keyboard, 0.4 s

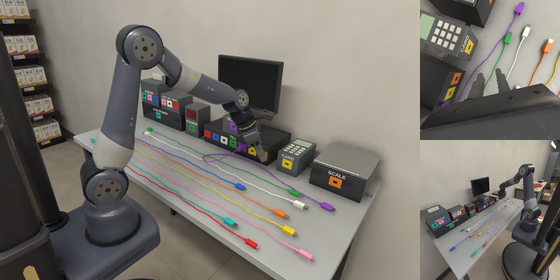R 184 447 797, 46 89 -3, -6 0 -100, 28. Base. Camera 551, 0 44 90, 100 0 0

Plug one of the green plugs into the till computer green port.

> d58 f20 s46 e25
